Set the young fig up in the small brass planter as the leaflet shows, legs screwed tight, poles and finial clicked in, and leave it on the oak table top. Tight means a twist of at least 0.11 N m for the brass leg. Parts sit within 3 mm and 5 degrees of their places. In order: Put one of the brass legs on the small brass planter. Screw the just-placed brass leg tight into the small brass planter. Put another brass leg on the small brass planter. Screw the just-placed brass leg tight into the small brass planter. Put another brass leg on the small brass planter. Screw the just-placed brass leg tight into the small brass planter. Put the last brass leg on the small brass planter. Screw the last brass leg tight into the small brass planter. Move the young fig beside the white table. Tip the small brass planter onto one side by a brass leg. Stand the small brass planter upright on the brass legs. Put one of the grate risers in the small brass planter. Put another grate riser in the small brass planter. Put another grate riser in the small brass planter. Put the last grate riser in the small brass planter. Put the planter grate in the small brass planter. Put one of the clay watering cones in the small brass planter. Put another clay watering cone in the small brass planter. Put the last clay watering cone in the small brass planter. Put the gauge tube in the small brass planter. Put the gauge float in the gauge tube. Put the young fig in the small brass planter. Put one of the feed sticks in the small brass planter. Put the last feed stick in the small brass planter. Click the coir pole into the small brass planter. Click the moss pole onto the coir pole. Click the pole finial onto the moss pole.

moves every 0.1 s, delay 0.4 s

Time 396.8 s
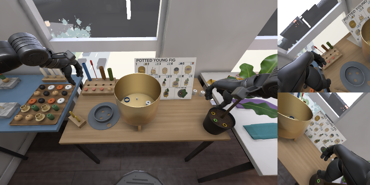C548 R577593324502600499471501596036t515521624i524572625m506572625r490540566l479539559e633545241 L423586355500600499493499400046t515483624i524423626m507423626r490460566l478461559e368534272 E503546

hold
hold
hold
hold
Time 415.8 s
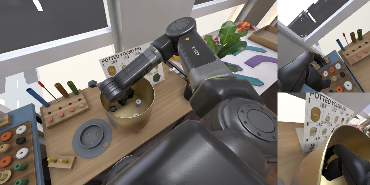C553 R477628336494600492534509594020t513530624i524564625m506565625r490543556l478542551e535547349 L360584282501600499557499418046t515483624i524423626m507423626r490460566l478461559e370533184 E464552

R501483499t500498500i500502500m500503500
R502471500t501493500i500506500m500506500r500499502l500499501
R503463499t501492500i500508500m500508500r500498504l500499503
R504455497t502494500m500505500r500499503l501498506e508474498
R507449495r500499506e511469497 Le500500501
R513443493l500500502e518467495
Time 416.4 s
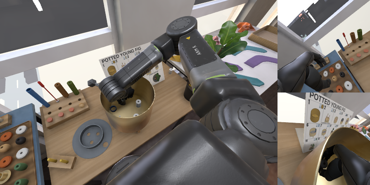C553 R477623335494600492534509594025t513527624i524567625m506569625r490543556l478542551e536544349 L360585282501600499557499418046t515483624i524423626m507423626r490460566l478461559e371533183 E464552

R520441491r500499504l500500502e523462491
R530445492r500500502l501499502e534456486
R540454496500499499500m501500500r500500502l501499503e546463482
R550472505500498497500e559486483
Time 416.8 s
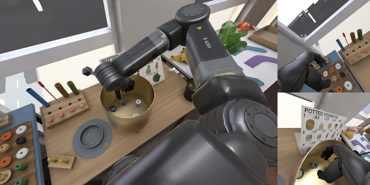C553 R479604334494600492534509594039t515520624i524574625m506575625r490541562l479539556e542532348 L360585282501600499557499418046t515483624i524423626m507423626r490460566l478461559e370533184 E464552

R556490515499497495500e566511484
R556507525498497492500e563525484
R552518532498498490500
R547526536498498489500
